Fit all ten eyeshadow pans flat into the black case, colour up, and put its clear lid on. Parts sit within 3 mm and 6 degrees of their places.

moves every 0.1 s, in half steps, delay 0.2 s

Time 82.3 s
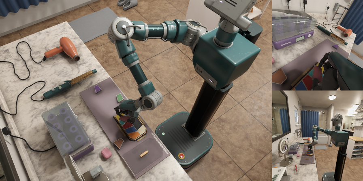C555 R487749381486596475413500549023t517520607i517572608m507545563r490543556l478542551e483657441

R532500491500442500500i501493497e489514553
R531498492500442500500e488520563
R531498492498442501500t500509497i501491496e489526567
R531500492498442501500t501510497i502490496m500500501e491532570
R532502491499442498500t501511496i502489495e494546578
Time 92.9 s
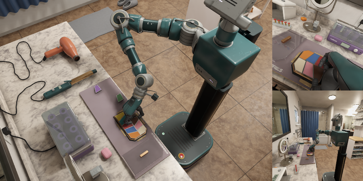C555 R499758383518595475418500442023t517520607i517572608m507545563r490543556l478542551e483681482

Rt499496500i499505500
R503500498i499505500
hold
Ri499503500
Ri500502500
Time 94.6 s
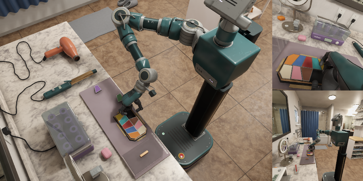C555 R494751392508595470403500474029t516516607i516578608m507544571r490539562l478539557e485681486

R478500543502556499500m500500501
R479500545502556499500r500500501
R478500543503554501500
R478500543503554501500
R478500543502554499500
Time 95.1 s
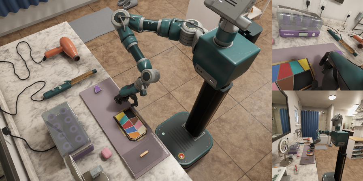C555 R487751405492596472404500527029t516516607i516578607m506544574r490540566l479539559e484683484

R478502543502554499500
R478506543502554499500
R479512538502552499500e497498492
R486516526501536502500e495488489
R493514514501520502500e496488491
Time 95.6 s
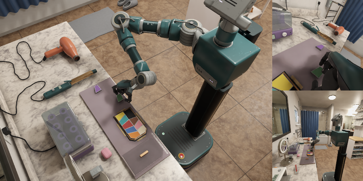C555 R480752415482596478424501565029t516516607i516578607m506544574r490540566l479539559e484686483

R500510507
hold
hold
hold
R503510498
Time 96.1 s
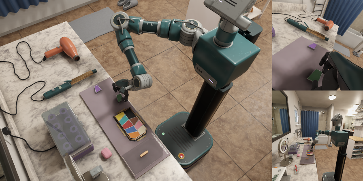C555 R478755419478596483437500578029t516516607i516578607m506544574r490540566l479539559e483684481

R503522498
R503526498
R503518498
R503510498
R503502501500500500500
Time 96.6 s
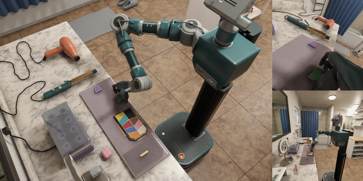C555 R478759419478596483437500578029t516516607i516578607m506544574r490540566l479539559e483686480

hold
Rt500501499i500497500
Rt500504499i500495500
Rt500506499
R503500498i500495500
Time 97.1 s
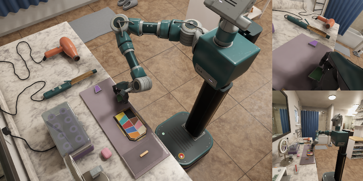C555 R478760419479596483437500578027t516517607i516575607m506544574r490540566l479539559e483686480

Ri501495500
Rt500499500i500498500
Rt500502500i500496499m500500498r500500498l500500499
Rt500503499m500500497l500500498
Rr500500497
Rt501504499i501495499m500500498r500501498l500501498
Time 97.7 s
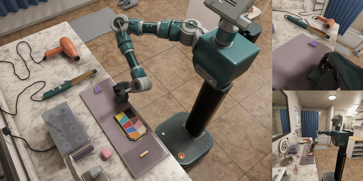C555 R478760419478596483437500578023t516520606i517572608m506544573r490540565l479539559e483686480

Rt500504499m500500498r500501498
R502498499t500505499i501494498m500500498r500501498l500501498
R502490499
R502478499t500507498i501492498m500500498r500500498
R504466499500502500500
R505458497500508500500t500508497i501491497m500500498l500500499e497472495
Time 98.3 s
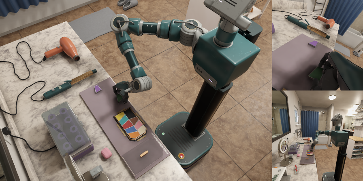C555 R478759419479596483437500578022t516521607i517572608m506544569r490541561l478540556e483686480

R512458485500524500500t501509497i502490496r500501498l500500498e488462460
R517466472500540500500e483462430
R522480464500552500500t501510497i502489496m500500498e483468416
R522492464501556502500
R523498466501556502500t500512496i501488495m500501498r500500499l501501499
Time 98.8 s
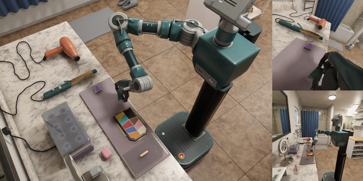C555 R480750415475596488459500591022t517521607i517572608m506544567r490542559l478540554e480678469

R524502467500556500500
R523500466498556501500t500513496i502487495m500501499r500501498l500501499
R522500464498556501500
R520498465501556502500t501514495i503486494m500500498l500500499
R520498465501556502500
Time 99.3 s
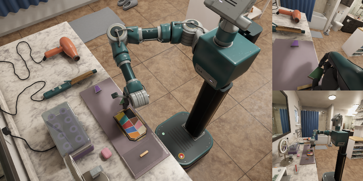C555 R485750407471596501504500600023t517521607i517572608m506545565r490542557l478541552e480681455

R520498465501556502500
R520500465498556501500
R520500465498556501500
R520502465500556500500
R520508465500556500500e504422452
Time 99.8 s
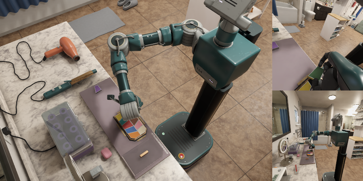C555 R490749398475595517556500583023t517521607i518572608m506545563r490543557l478541552e481686444

R520514468501552502500
R509514477499538503500e505450471
R509522492499520498500
R501510497
Rt500512496i501487495r499501499l500501499
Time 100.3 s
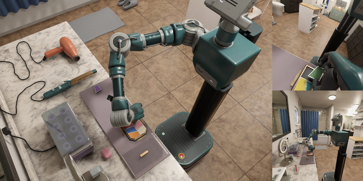C555 R494753392483595526583499556023t517521607i518572608m506545563r490543557l478541552e482677436

Rt500508498i500491497
Rt500506498i500493497
R503500501
R503504501501500502500
R502508499504502502500
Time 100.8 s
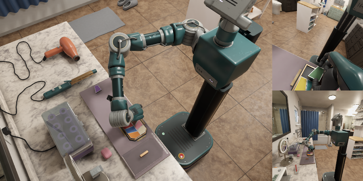C555 R494754392483595526583499556023t517521607i517572608m506545563r489543556l478542551e482677436

R503510498
R503510498503500501500
R503508498
R502506496
R501508497
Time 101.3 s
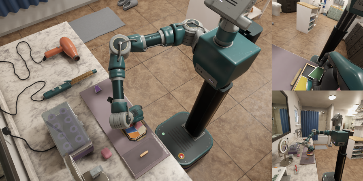C555 R494756391483594528583499555023t517521607i517572608m506545563r489543556l478542551e483679434

R502510499
R504506499
Rt500505498i501494498
R505500497t499502500i500498500
Rt500499500i500501500
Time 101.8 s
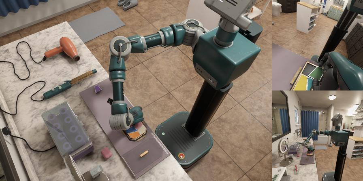C555 R494758391483594528583499555023t517521607i517572608m506545563r489543556l478542551e483680433

Rt500498500i500502500
R503500501t500497500i500503500
Rt498497501
Rt497496501i499503500
Rt497496501
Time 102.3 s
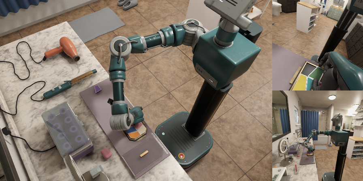C555 R494758391483594528583499555026t517519606i517574608m506545563r489543556l478542551e483680433

Rt498496501
Ri500501500
Rt499496500
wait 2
R502492499t500497500
R499480503500498500500
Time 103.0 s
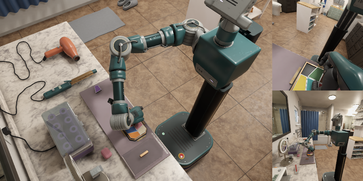C555 R494758391482594528583499555031t516515607i516577608m506545563r489543556l478542551e483679433

R490468514500486500500t501500500m500499502r500499502l500499501
R477466527500472500500t501503499m500499506r500498503l500499502
R462476541499458498500m500498507r500498507l501498505
R450490552499448498500m500499507r500499504l501499503
R444498556499442498500m500500505l501498505
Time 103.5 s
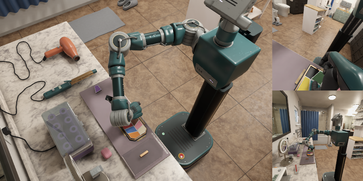C555 R490752394479595525575500566031t516515607i516577608m506544567r490542558l478541552e482676436

R444498556500442500500m500501504r500500502l501499504
R445498555500442500500
R445498555500440500500r500500502
R445498558502440499500r500500502l500500501
R443498559502442499500e502476568
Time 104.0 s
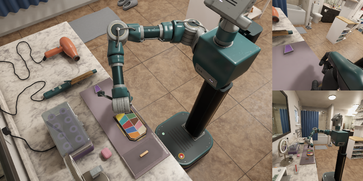C555 R473751410471595508527500596029t516516607i516577608m506544574r490541564l479539559e480669451

R442500557502442499500e505474578
R444498556500442500500r500499501e510476584
R444498556499442498500e514496594
R444500556501442497500e520522614
R444504556502442499500e527540618
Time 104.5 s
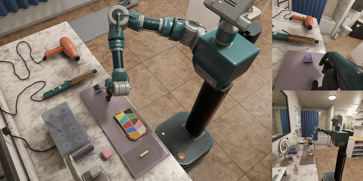C555 R458751424473596493475500597029t516516607i516577608m506544574r490540566l478539559e482664472

R447508551500448500500e533540610
R464514536501464502500e527530573
R482518519501480502500e514520532
R495512503
hold
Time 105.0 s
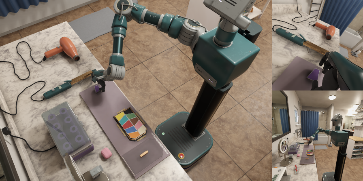C555 R447754435478596484441500581029t516516607i516577608m506544574r490540566l478539559e488672494

hold
R503498501500500500500
hold
hold
R503512501498500501500
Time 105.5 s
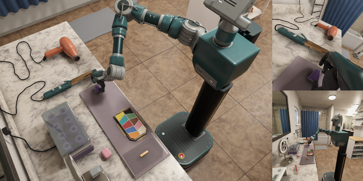C555 R447755435478596484440500580029t516516607i516577608m506544574r490540566l478539559e488672494

R503524501
R503526501e499522503
R502518499e501522504
R503510501
hold
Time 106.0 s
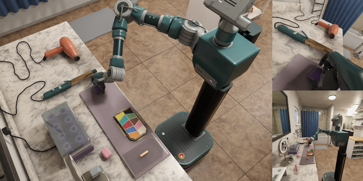C555 R446760435478596483440500580029t516516607i516577608m506544574r490540566l478539559e488676494

hold
Rt500502500i500497500
Rt500505500i500495500
Ri500495500
Rt501505500i501495500
Rt500498500i500499500
